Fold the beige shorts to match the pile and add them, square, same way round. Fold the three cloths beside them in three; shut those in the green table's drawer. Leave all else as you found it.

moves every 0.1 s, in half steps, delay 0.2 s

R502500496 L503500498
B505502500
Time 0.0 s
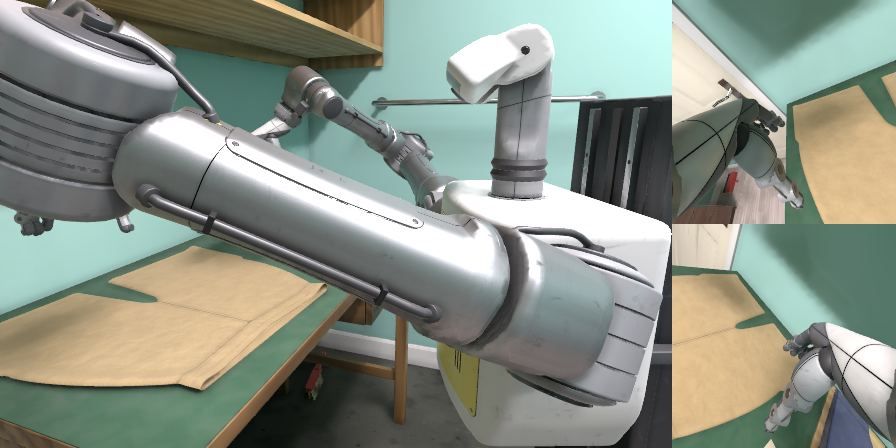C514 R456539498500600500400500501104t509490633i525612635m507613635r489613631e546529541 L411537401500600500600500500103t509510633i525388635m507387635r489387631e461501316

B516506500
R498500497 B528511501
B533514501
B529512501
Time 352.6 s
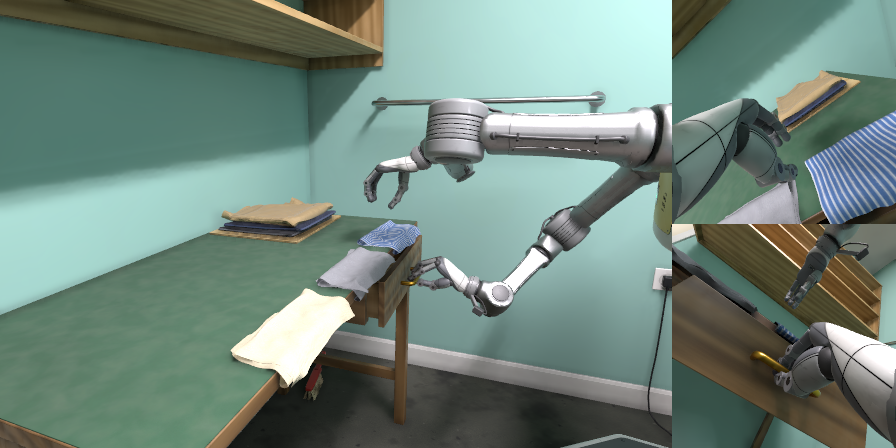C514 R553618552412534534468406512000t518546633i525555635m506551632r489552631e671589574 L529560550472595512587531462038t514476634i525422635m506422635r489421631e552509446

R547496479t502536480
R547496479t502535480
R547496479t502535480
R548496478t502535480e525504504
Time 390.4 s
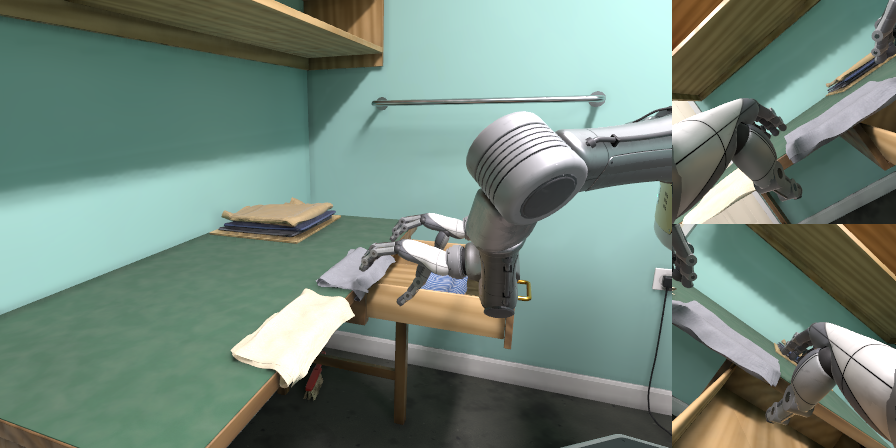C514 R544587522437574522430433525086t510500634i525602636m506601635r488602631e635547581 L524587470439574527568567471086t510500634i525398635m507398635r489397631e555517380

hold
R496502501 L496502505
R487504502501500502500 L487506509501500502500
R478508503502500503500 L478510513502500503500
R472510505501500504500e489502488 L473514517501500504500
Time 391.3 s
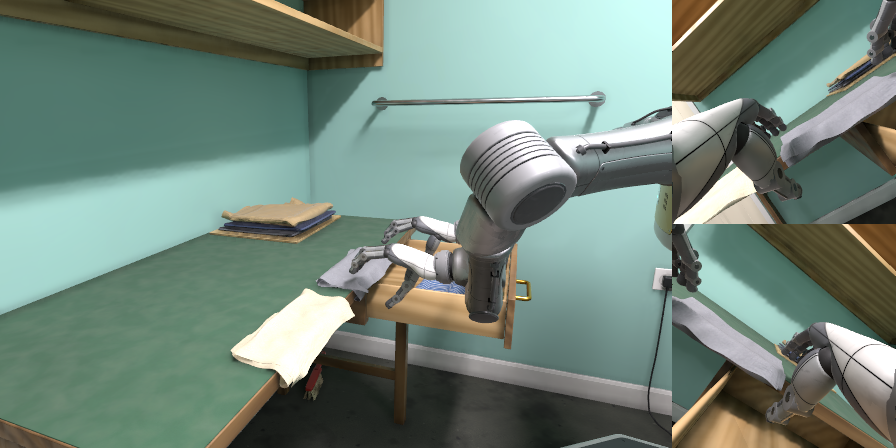C514 R538590524435573523431431524086t510500634i525602636m506601635r488602631e633547578 L517590473437573527567569471086t510500634i525398635m507398635r489397631e554520383

R467508516502500510500 L469508515504500509500
R467504516 L467504516e495512521
R472500515 L469498515502500503500e495504518
R475496513501500502500 L474496511e496500515
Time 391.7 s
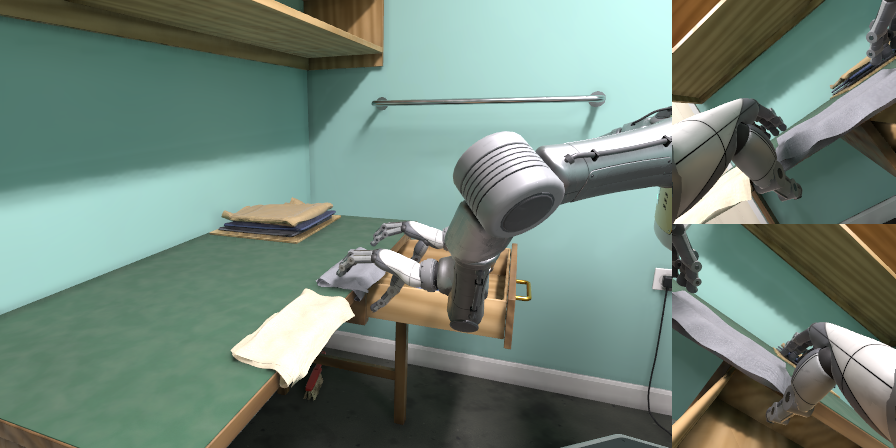C514 R531592526431568525436427523086t510500634i525602636m506601635r488602631e631549576 L510593476433568529563573473086t510500634i525398635m507398635r489397631e553523387

R480496509 L480496509e496500512
R485496506 L485496506e496500512
R492498503
hold
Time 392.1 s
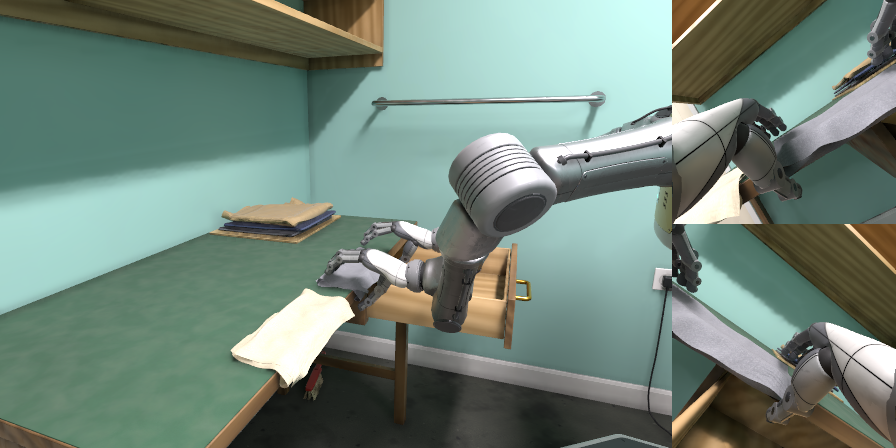C514 R525592529430567525437426522086t510500634i525602636m506601635r488602631e630548574 L504593478432567530562574474086t510500634i525398635m507398635r489397631e552523389

L503498500
hold
Ri500499500m500498500r500498500 Lt500499500i500503500m500502500r500501500
R504498502t501504500i500496500m500495500r500494500 L504496499t501496500i500506500m500505500r500504500
R506498501i500496500m500495500 L506496498i500506500m500505500
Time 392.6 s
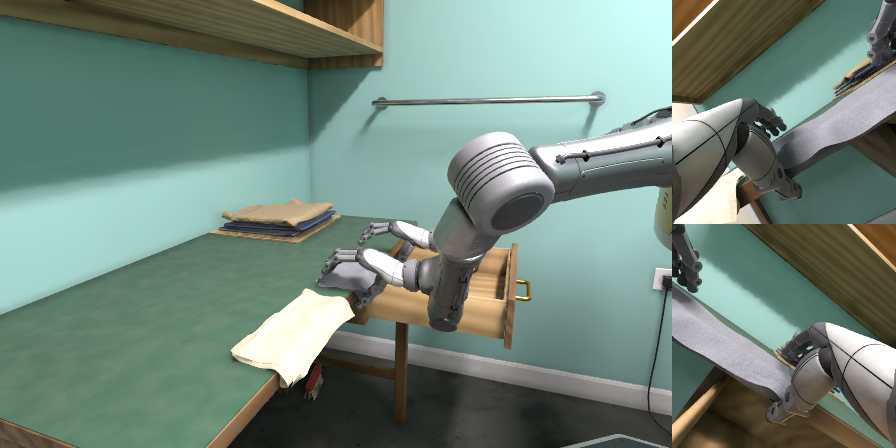C514 R523592529430567525437426522086t510500634i525602636m506601635r488602631e629548574 L503593479432567530562574474086t510500634i525398635m507398635r489397631e552523390

R506498498i500496500m500495500r500494500 L509496499t501496500i500506500m500505500r500505500
R508498497t501503500i500495500m500495500r500495500 L509496499t501496500i500506500m500505500r500505500
R508498497t501504500m500495500r500495500 L507496500t501496500i500506500m500505500r500505500
R507498500i500495500m500495500r500495500 L506496498t501496500i500506500m500505500r500505500
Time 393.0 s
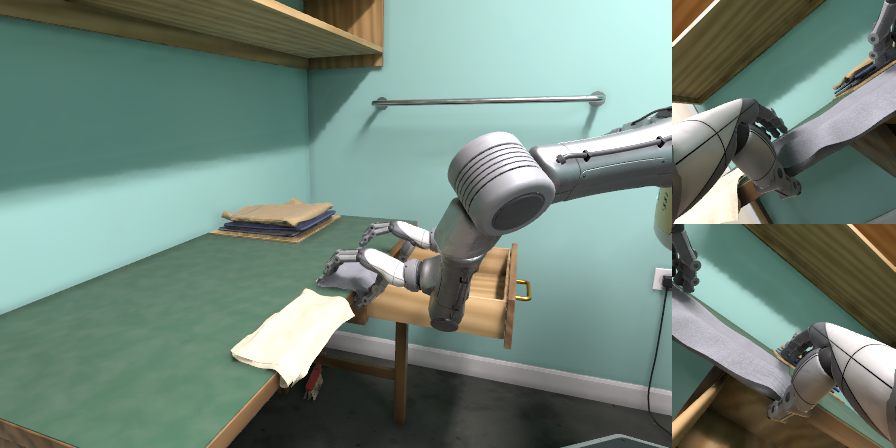C514 R524592529430567525437426522077t511504634i525598636m506596635r488596631e629548574 L503593479432567530562574474076t511496634i525405635m507403635r489402631e552523390

R506498498t501504500i500495500m500495500r500495500 L509496499t501496500i500505500m500505500r500505500
R508496497t501504500i500495500m500495500r500495500 L510494498t501495500i500505500m500505500r500505500
R509494496t501504500i500495500m500495500r500495500 L510492498t501495500i500505500m500505500r500505500
R509494499t501504500i500495500m500495500r500495500 L510492498t501495500i500505500m500505500r500505500
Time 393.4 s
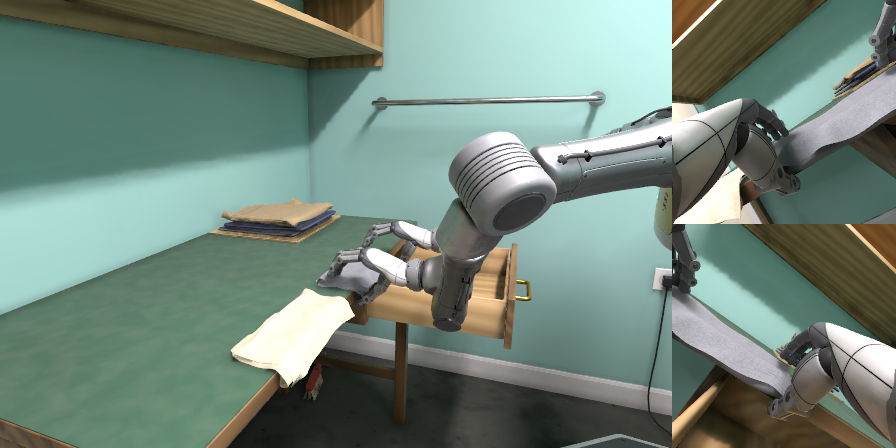C514 R525593529430567525437426522067t512508634i525591635m506590635r489590631e630548574 L505593478432567530562574474064t512491634i525413635m507410635r489408631e552523389

R509494499t501505500i500495500m500495500r500495500 L510494498t501495500i500505500m500505500r500505500
R509494499t501505500i500495500m500495500r500495500 L510494498t501495500i500505500m500505500r500505500
R510494498t501505500i500495500m500495500r500495500 L509494499t501496500i500504500m500505500r500505500
R510494498t501505500i500495500m500495500r500495500 L509494499t501496500i500504500m500505500r500505500
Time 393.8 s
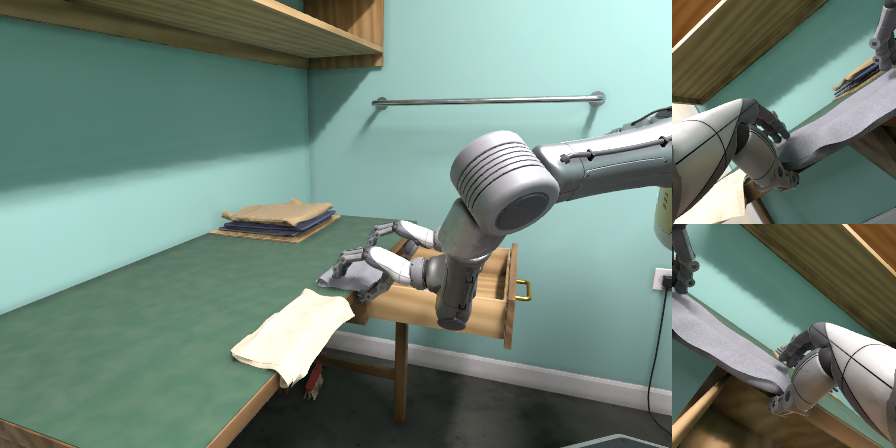C514 R526592528430567525437426522055t512513634i525585636m506583635r489583631e630548574 L506592478432567530562574474052t513485634i525419635m507416635r489414631e552523388

R509494499t501504500i500495500m500495500r500495500 L510494498t501496500i500504500m500505500r500505500
R509494499t501504500i500495500m500495500r500495500 L510492498t501496500i500504500m500504500r500505500
R509492499t501504500i500495500m500495500r500495500 L508492497t501496500i500504500m500504500r500505500
R508492497t501504500i500495500m500495500r500495500 L506492498t501496500i500504500m500504500r500505500
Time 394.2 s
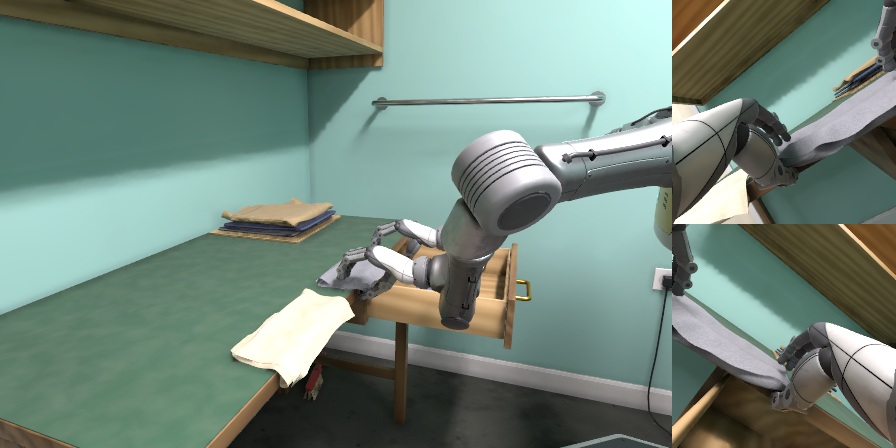C514 R527591527430567525437426522043t513519634i525579636m506577635r489577631e631548575 L508591477432567530562574474041t514480634i525424635m507422635r489421631e552522387

R506492498t501505500i500495500m500495500r500495500 L507492500t501496500i500504500m500504500r500505500
R506494498t501504500i500495500m500495500r500495500 L507492500t501496500i500504500m500504500r500505500
R507494500t501504500i500494500m500495500r500495500 L506492498t501496500i500504500m500504500r500505500
R504494499t501504500i500494500m500495500r500495500 L504492499t501496500i500504500m500504500r500505500
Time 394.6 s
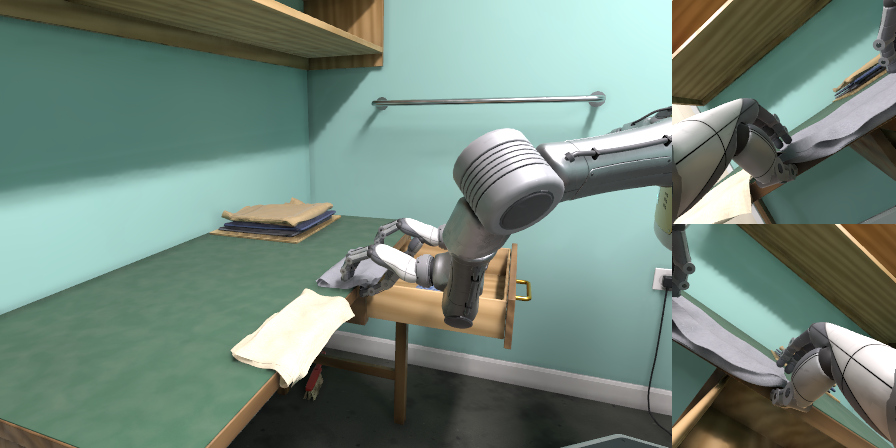C514 R529590527430567525437426522032t514523634i525573636m506571635r489571631e631548575 L509590477432567530562574474031t514476634i525429635m507427635r489427631e553522386

R504492499t501504500i500494500m500495500r500495500e497494500 L504492499t501496500i500504500m500504500r500506500
R504492499t501504500i500494500m500495500r500495500e496490501 L503494500t501496500i500505500m500505500r500506500
Rt501504500i500494500m500495500r500495500 L503494500t501496500i500505500m500505500r500506500e497494507
R503494500t501505500i500494500m500495500r500495500 L504494502t501496500i500505500m500505500r500506500
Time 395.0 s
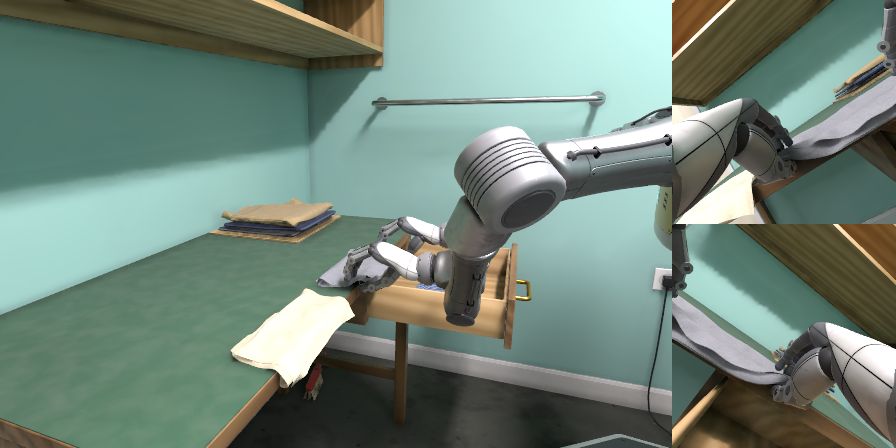C514 R529589527430567525437426522020t515528634i525565636m506564635r489564631e631548576 L510589476432567530562574474021t515471634i525434635m507432635r489434632e553521386

R501492502i500494500m500495500r500495500 L504494502t501496500i500505500m500505500r500506500
Rt501504501i500494500m500495500r500495500 L503494500t501496500i500505500m500505500r500506500
Rt501504500i500493499m500495500r500495500 Lt501496500i500505500m500505500r500506500
R502498499t501505500m500495500r500495500 Lt501496501i500506500m500505500r500506500
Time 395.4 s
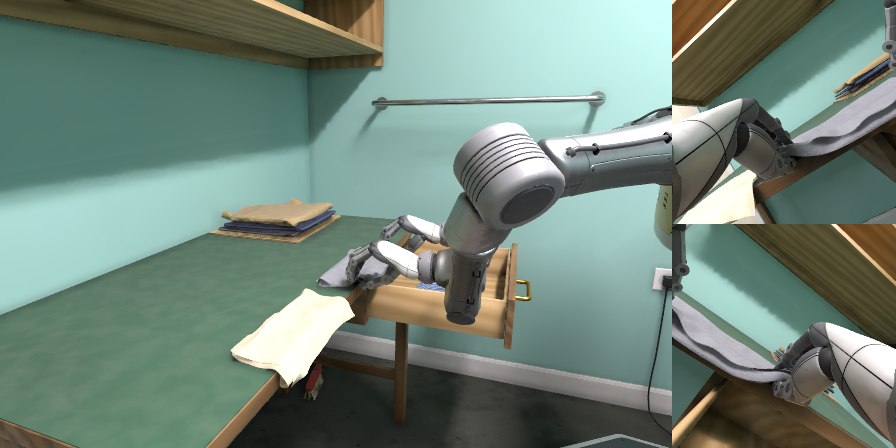C514 R529588527430567525437426522008t516534634i525558636m506558636r489558631e631546576 L510588476432567530562574474011t516466634i525440636m507439635r489441632e553520386

Rt501506500m500495500 Lt501496500i500506499m500505500
Lt501495500m500505500
Rt501505499i500498499m500498499 Lt501493500m500505500
Rt503522493i497490496m500493496 Lt501489497i498506498m499503498
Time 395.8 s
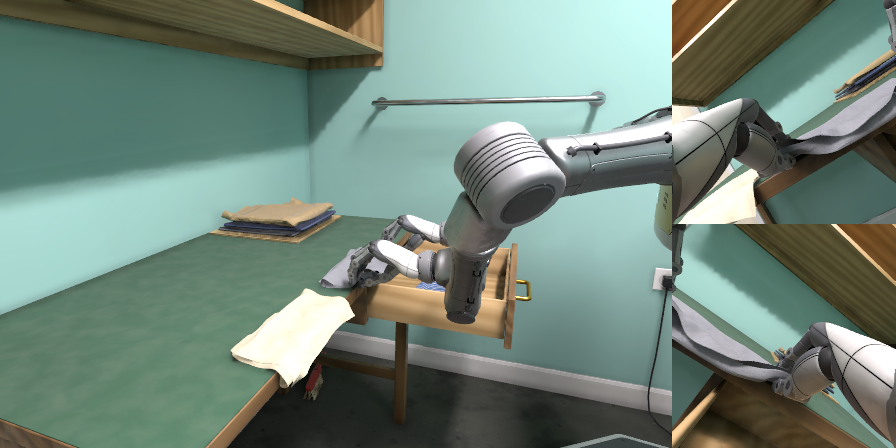C514 R529588526430567525437426522001t516535635i525552635m506553636r489552631e630546576 L510588476432567530562574474002t516463635i526445636m507444636r489448632e553520386

Rt505538483i494482491m499489493 Lt504471489i495516493m499509495
Rt507548474i492477487m498485491 Lt506456478i492525488m498514492
Rt507547474 Lt507452474i491527485m499516491
Rt507546475i492477487 Lt507453474m497516491
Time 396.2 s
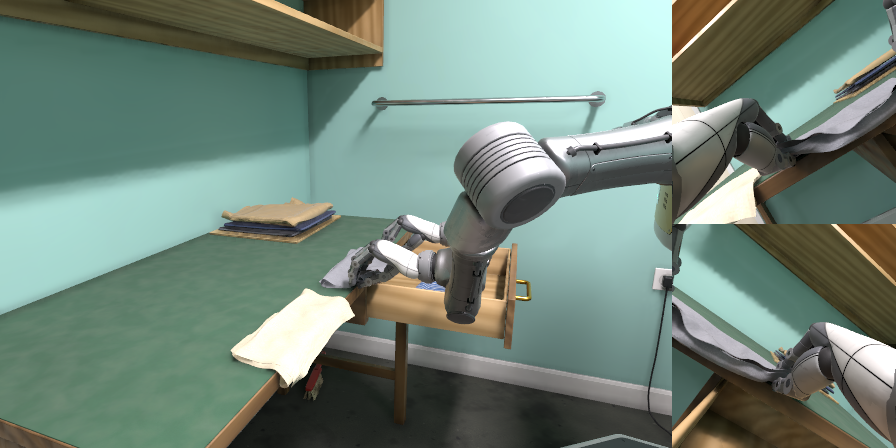C514 R529588526430567525437426522000t516537635i525551635m506553636r489552631e630546576 L510588476432567530562574474001t516462635i526446636m506445636r489448632e553520386

Rt507546475 Lt507453474
Rt507546475 Lt507453474i491526486
Rt507546475m497485491 Lt507453475
Rt507546475 Lt507453475
Rt507546475 Lt507454475
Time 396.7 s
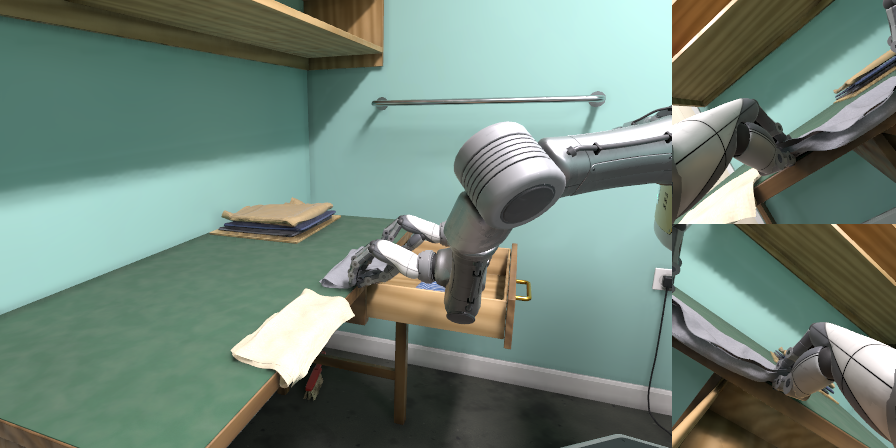C514 R529588526430567525437426522000t516538635i525552635m507553636r489552631e630546576 L510588476432567530562574474000t517461635i526446636m507445637r489448632e553520386

Rt507546475 Lt507454474r500501499
Rt507546475 Lt507454474
Rt507546475 Lt507454475
Rt507546475 Lt507454475
Rt507546475 Lt507454475
R504492499t507546475 L507492500t507454475
R509482499499500498500t507546475 L510482498499500498500t507454475
R517470496497500495500t507546475 L515470494497500495500t507454475
R523460494497500492500t506545475 L520460491495500493500t507454475
R527456493497500492500t506545475e503470518 L527454490497500492500t507454475e506462481
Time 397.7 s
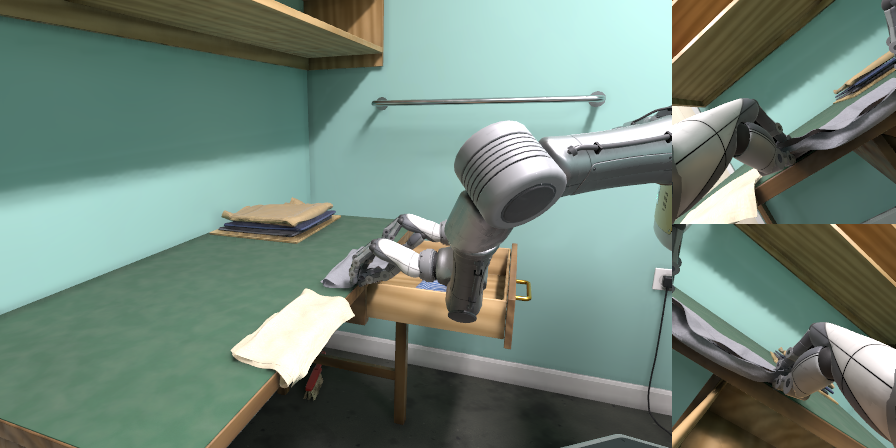C514 R530587526431567525436426522000t517539635i525552635m507553636r489552631e631546577 L510587476432567530562574474000t517461635i526445636m507445637r489448632e553519385

R531454495497500492500t506545475e503468518 L530454494497500492500t507454475
R533456499497500492500t506545475e507468520 L533456499496500491500t507454475
R536460502496500491500t506545475 L534458503494500492500t507454475
R536462506496500491500t506545475i492475486 L537462508496500491500t507454475
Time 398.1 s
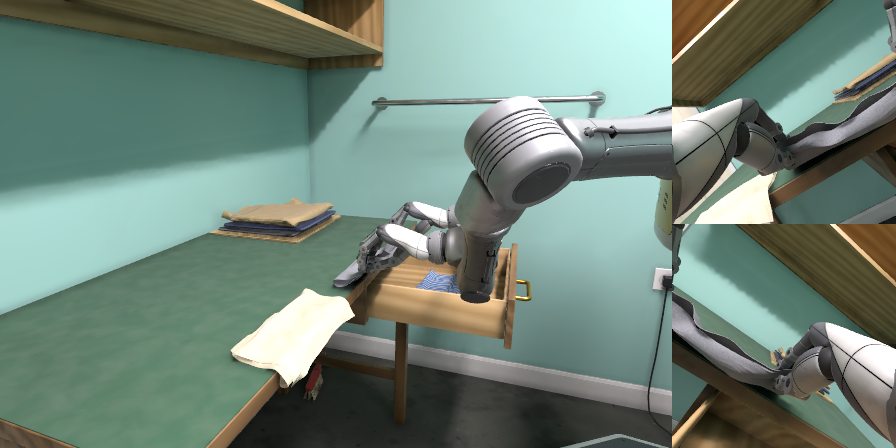C514 R535579525434572523432430524000t517539635i525552635m507553636r489552631e631540580 L515578474436572528566570472000t517461635i526445636m507445637r489448632e554512381

R538470515498500490500t506545475 L539470517496500491500t507454475
R538476527499500491500t506545475 L538478527497500492500t507454475
R537484535497500492500t506545475e531480534 L537484535497500495500t507454475
R533488540497500495500t506545475e535480536 L532488539497500495500t507454475
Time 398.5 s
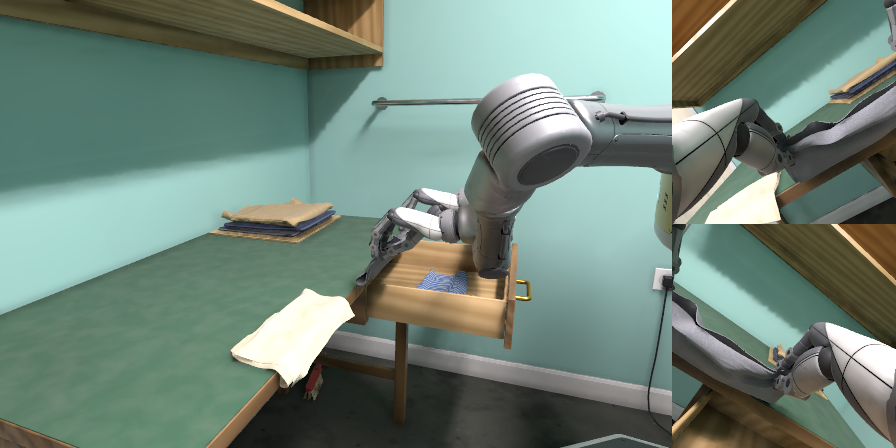C514 R542572526439576521428436525000t517539635i525552635m507553636r489552631e634535585 L522572476441577526571564470000t517461635i526445636m507445637r489448632e555507380

R530492543498500494500t506545475e536480533 L530490543497500495500t507454475e486496549
R528494544t506544475e537482532 L528492544497500495500t507454475e485494552
R525494546499500496500t506544475e539484531 L528494546498500497500t507454475e485500555
R523496547497502495500t506544475e541486530 L525496549499500496500t507454475e488506555
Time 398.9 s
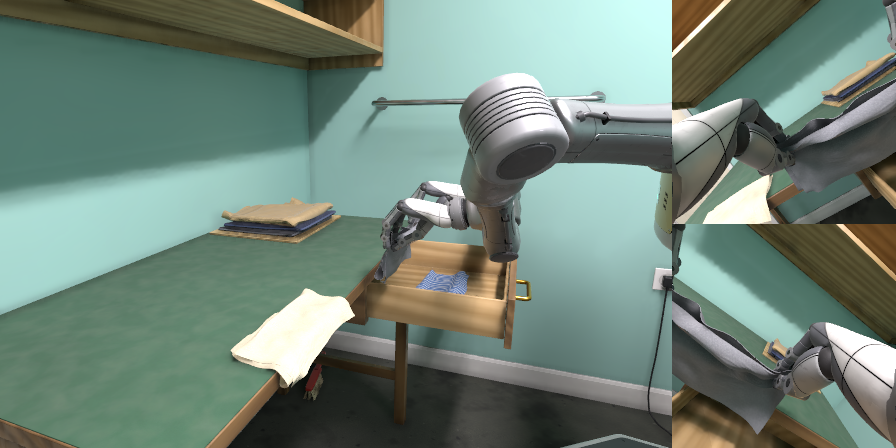C514 R548569534443580520425439526000t517540634i525552635m507553636r489552631e641531592 L529569483444580524573561469000t517461635i526445636m507445637r489448632e552506388

R522498548t506544475e541486530 L522498548t507454475e488508555
R522500548499500498500t506544475 L521498547499500498500t507454475e489506554
R522502548500500497500t506544475 L522500548499500498500t507454475e490510556
R521502547499500496500t506544475 L522500548499500498500t507454475e492510555
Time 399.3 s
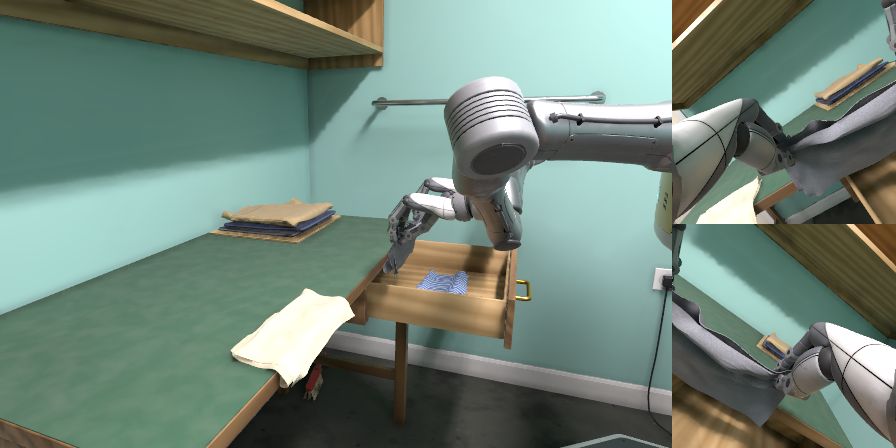C514 R553569543445581519423442527000t517540634i525552635m507553636r489552631e649528599 L533569493447581523575558468000t517461635i526445636m507445637r489448632e550507399

R521502547t506544475 L522502548499500498500t507454475e493506556
R521502547499500498500t506544475 L521504547499500498500t507454475
R521504547499500498500t506544475 L521504547499500496500t507454475
R521506547t506544475 L519504545t507454475
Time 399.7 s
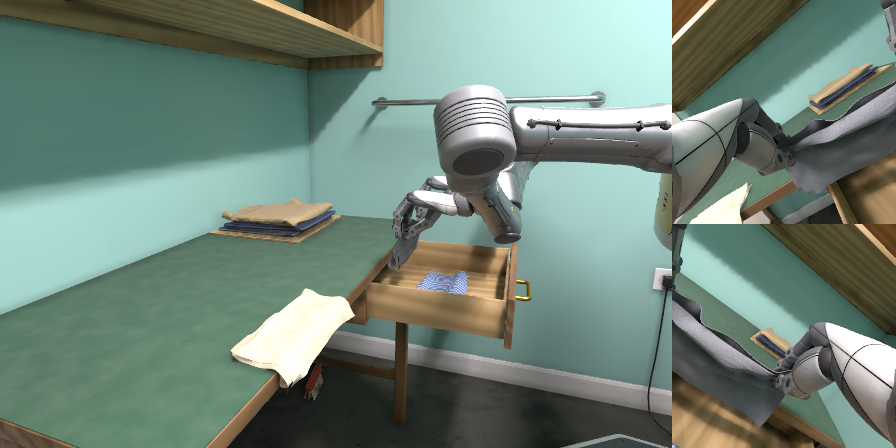C514 R557570553447583519422444527000t517540634i525552635m507553636r489552631e658525604 L537570503448582522576557467000t517461635i526445636m507445637r489448632e548508410

R521504547500500497500t506544475 L521504544499500498500t507454475e501508553
R519506548499500496500t506544475 L519508545499500498500t507454475e502506555
R518510546t506544475 L521510547t507454475
R517516545499500498500t506544475e534498510 L517514545500500497500t507454475
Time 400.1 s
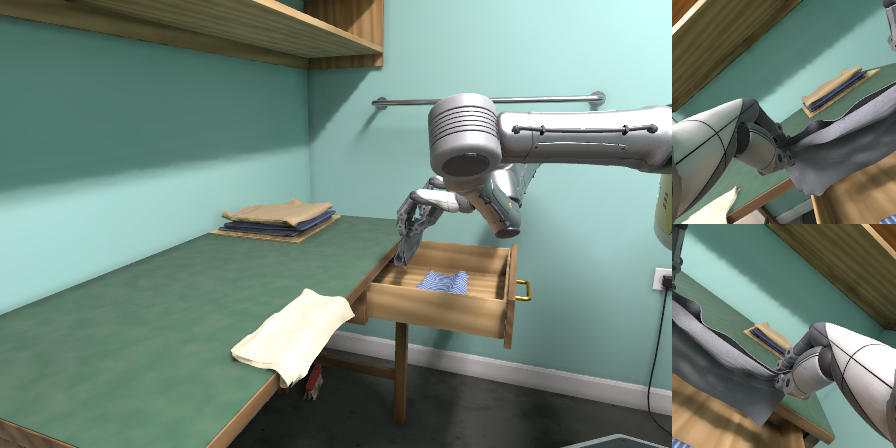C514 R561571563448583519421445528000t517540634i525552635m507553636r489552631e668524609 L541571512450584522577555467000t517461635i526445636m507445637r489448632e548510421

R514518541499500498500t506544475e531494510 L516520543498500497500t507454475
R513524540498500497500t506544475 L510524539t507454475
R509530537t506544475 L508530536500502497500t507454475
R505536531499500496500t506544475 L505534531499502496500t507454475
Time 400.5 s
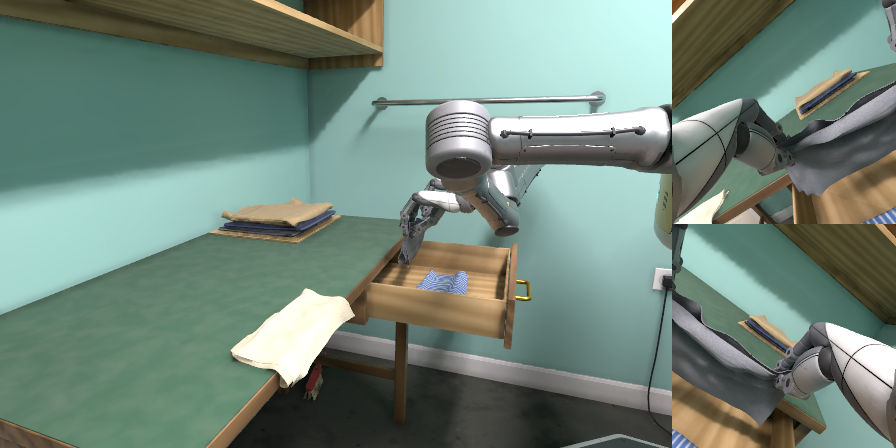C514 R564574572450585518420447528000t517540634i525552635m507553636r489552631e675522611 L544574522451585521578553467000t517461635i526445636m507445637r489448632e549513431

R499540523499500496500t506544475 L501542522499500496500t507454475e507522527
R495542513499500496500t506544475 L496542515499500496500t507454475e505524518
R493538507t506544475 L493538507t507454475e503520508
R495532503499500498500t506544475 L495532503498500497500t507454475e502522503
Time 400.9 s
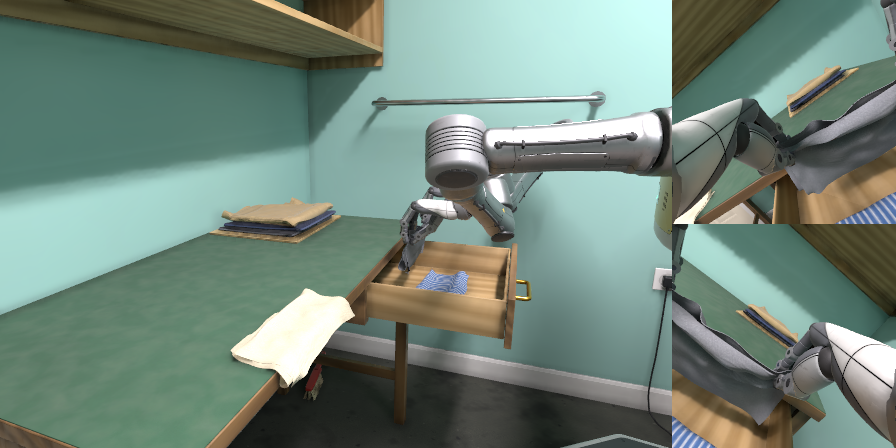C514 R565582579452586517419449529000t517540634i525552635m507553636r489552631e679525612 L545582529453586520579551466000t517461635i526445636m507445637r489448632e550518438

R497524502499500498500t506544475 L496524501t507454475e502518503
R497514500499500498500t506544475 L497514500t507454475e501510502
Rt506544475 L499506498t507454475
Rt506544475 Lt507454475
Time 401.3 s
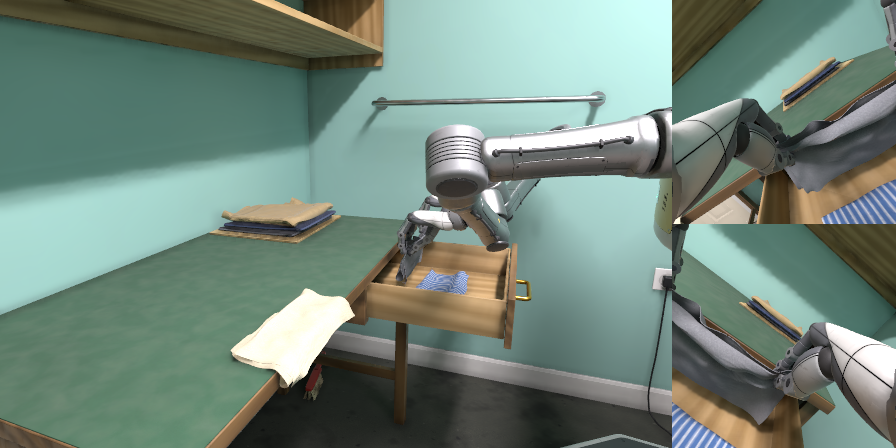C514 R564589581454587516418451529000t517540634i525552635m507553636r489552631e678529611 L544589531455587519580549465000t517461635i526445636m507445637r489448632e551522439

Rt506544475 Lt507454475
Rt506544475 Lt507454475
Rt506544475 Lt507454475
Rt506544475 L500498497t507454475
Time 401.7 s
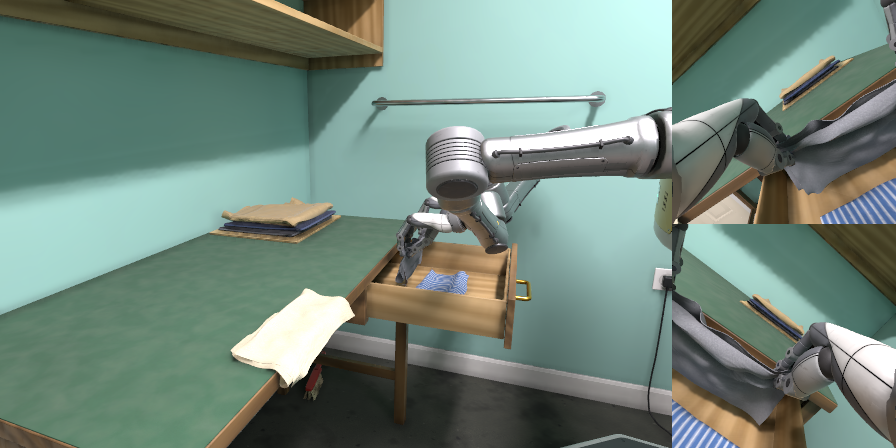C514 R563590581454587516417452529000t517540634i525552635m507553636r489552631e678529611 L544590531455587519580549465000t517461635i526445636m507445637r489448632e551523440

R499496496t506544475 L499498496t507454475
Rt506544475 Lt507454475
Rt506544475 Lt507454475
Rt506544475 Lt507454475
Rt506544475 Lt507454475
Rt506544475 Lt507454475
Rt506544475 Lt507454475
R502500499t506544475 L500502497t507454475
R502508499t506544475 L500508497500500497500t507454475
R503516498500500497500t506544475 L502516496t507454475
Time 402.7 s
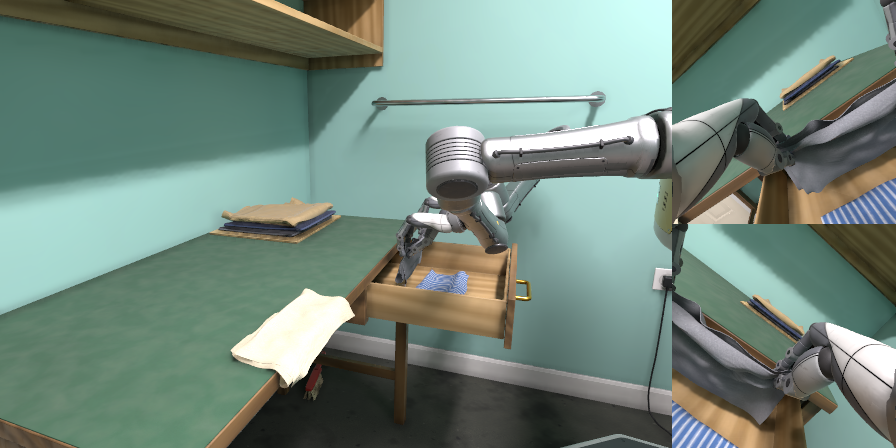C514 R563590581454587516417452529000t517540634i525552635m507553636r489552631e677529611 L543590530455587519580549465000t517461635i526445636m507445637r489448632e551523439

R504522495499500496500t506544475 L505522497499500496500t507454475
R508524494499500496500t506544475 L508524494t507454475
R514522492498500497500t506544475 L514522492498500497500t507454475
R519520492497500495500t506544475e499502498 L519520492497500495500t507454475e502510506
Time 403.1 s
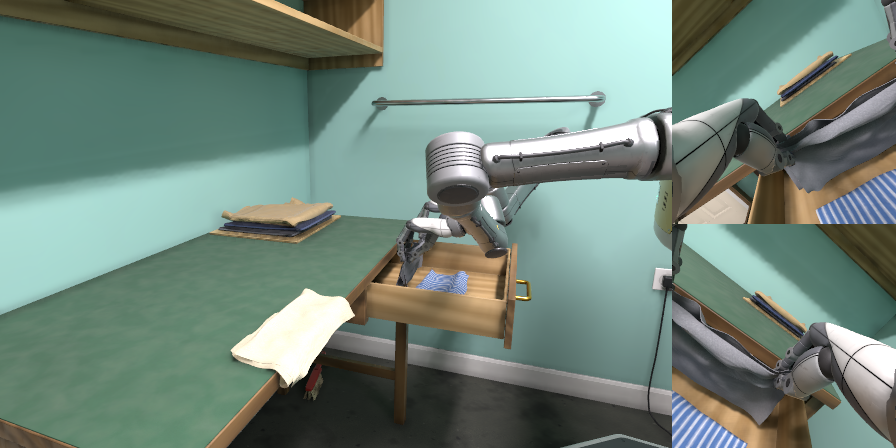C514 R564594581456588516417453529000t517540634i525552635m507553636r489552631e677531611 L544594530457589519581547465000t517461635i526446636m507445637r489448632e551525439

R520518491498500494500t506544475 L522518489498500494500t507454475e503506508
R519516489499500491500t506544475 L520516491498500494500t507454475e501506502
R521516488497500492500t506544475 L521518488497500492500t507454475
R520514491497500492500t506544475 L520518491497500492500t507454475
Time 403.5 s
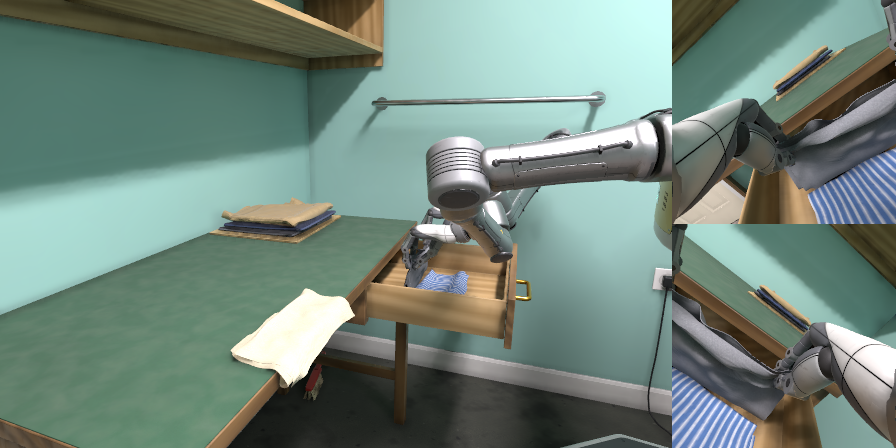C514 R567599579459590514415457530000t517540634i525552635m507553636r489552631e678531611 L548598529460590517583543465000t517461635i526446636m507445637r489448632e551527440

R520518491498500494500t506544475 L520518491498500494500t507454475
R520518491498500494500t506544475 L520518491497500495500t507454475
R519520489498500494500t506544475 L520520491497500495500t507454475
R519520492498500494500t506544475 L519520492498500494500t507454475
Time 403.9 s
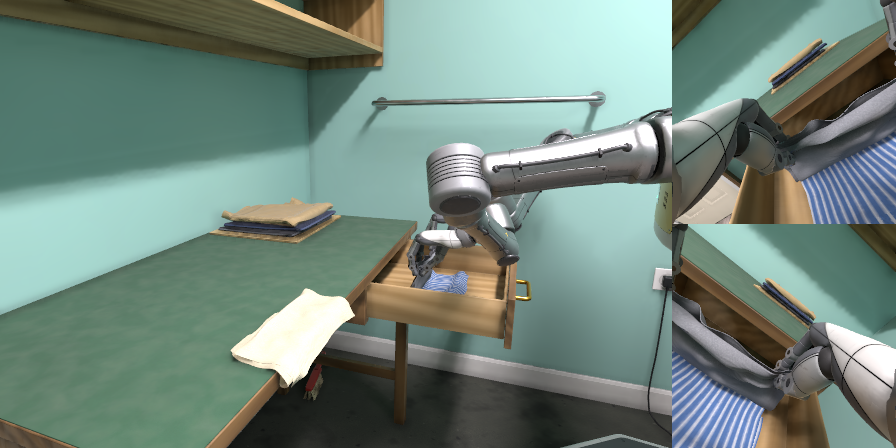C514 R571602578464592513413461530000t517540634i525552635m507553636r489552631e679532611 L552603527464592516585539464000t517461635i526446636m507445637r489448632e551530440

R519520492498500494500t506544475 L518520490498500494500t507454475e503510505
R519520492498500494500t506544475 L518520490498500494500t507454475
R518518490498500494500t506544475 L519520492498500494500t507454475
R518520490498500494500t506544475 L519520492498500494500t507454475
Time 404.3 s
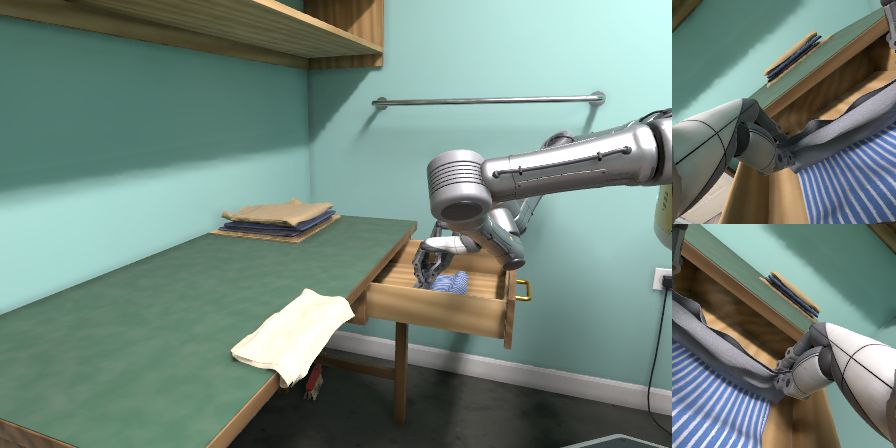C514 R575607576468594511411466531000t517540634i525552635m507553636r489552631e680533611 L556607526468594514586535463000t517461635i526446636m507445637r489448632e552532440

R518520490498500494500t506544475 L519520492497500495500t507454475
R519520489498500494500t506544475e496504498 L518520490497500495500t507454475
R519518489498500494500t506544475e496504498 L518520490498500494500t507454475
R520518491498500494500t506544475e500502500 L519518489497500492500t507454475
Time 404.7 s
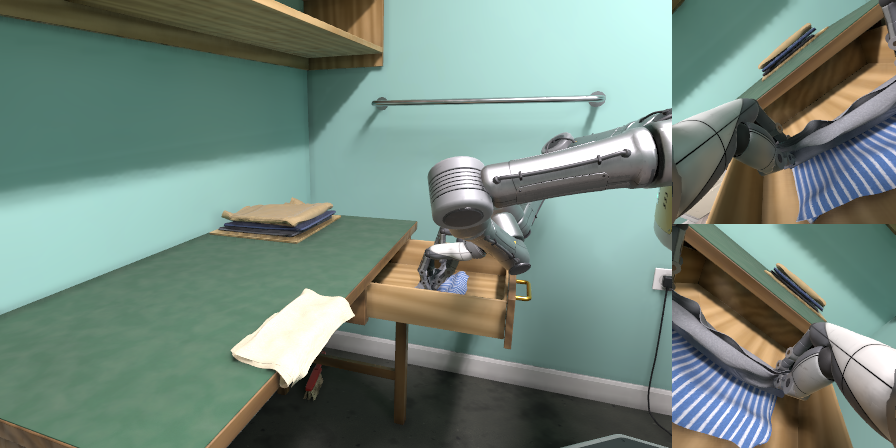C514 R579612575472595510410470532000t517540634i525552635m507553636r489552631e681535611 L560612524472595512587531463000t517461635i526446636m507445637r489448632e553535440

R520518491498500494500t506544475 L522518489497500492500t507454475
R520514491498500494500t506544475 L522514489498500494500t507454475
R520510491498500494500t506544475 L520510491498500494500t507454475
R517506493498500494500t506544475 L517506493t507454475e501500504
